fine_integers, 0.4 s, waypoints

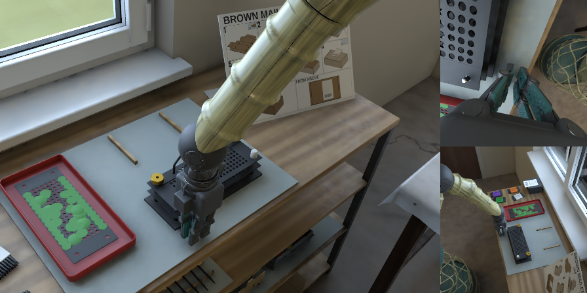R 605 -97 38, 0 0 -100, -98 21 0, 11. Base. Camera 283 406 798, 37 -65 -66, -82 -57 9
60495,-9685,3830,-19698,24454,48,1083,0,0,0

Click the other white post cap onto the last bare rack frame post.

61726,-9968,8848,-19874,24276,-27,0,23,1,1
